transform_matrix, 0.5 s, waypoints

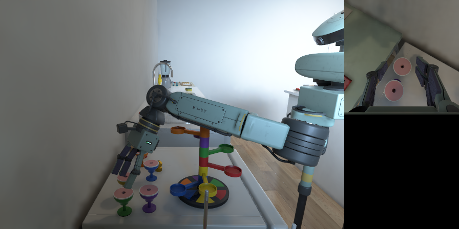R 862 182 969, 43 25 -87, 50 -86 0, 70. Base. Camera 732 730 1292, -1 -97 -25, -100 1 0
matrix: 0.752 0.502 0.428 0.862 0.434 -0.865 0.253 0.182 0.497 -0.004 -0.868 0.969; gripper: 0.070
base: 0.000 0.000 0.000

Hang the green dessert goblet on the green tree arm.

matrix: 0.746 0.507 0.431 0.864 0.438 -0.862 0.255 0.180 0.501 -0.001 -0.866 0.916
